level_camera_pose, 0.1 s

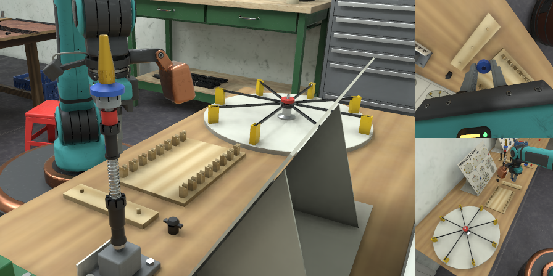R -156 305 683, 0 100 0, -42 0 91, 27. Camera 403, 1 39 92, 100 -2 0
R461576421500600500458500591027

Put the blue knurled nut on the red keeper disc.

R474573434500600500436500577021
